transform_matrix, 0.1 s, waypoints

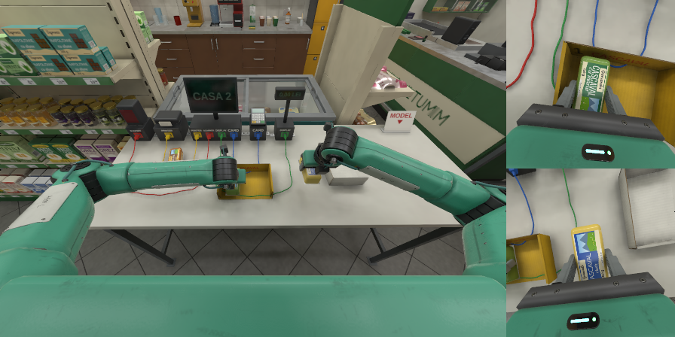R 534 -212 120, 41 1 -91, 2 -100 -1, 54. L 541 82 30, 48 1 -88, 1 -100 0, 54. Base. Head 0 50. Camera 133 -1 596, 64 0 -77, 0 -100 0
right matrix: 0.912 0.017 0.411 0.534 0.012 -1.000 0.015 -0.212 0.411 -0.008 -0.912 0.120; gripper: 0.054
left matrix: 0.879 0.014 0.477 0.541 0.014 -1.000 0.005 0.082 0.477 0.002 -0.879 0.030; gripper: 0.054
base: 0.000 0.000 0.000
head: 0.000 0.872

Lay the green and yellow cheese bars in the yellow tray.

right matrix: 0.910 0.022 0.414 0.534 0.017 -1.000 0.016 -0.213 0.414 -0.008 -0.910 0.122; gripper: 0.051
left matrix: 0.879 0.014 0.477 0.541 0.015 -1.000 0.002 0.082 0.477 0.005 -0.879 0.030; gripper: 0.067
head: 0.000 0.868
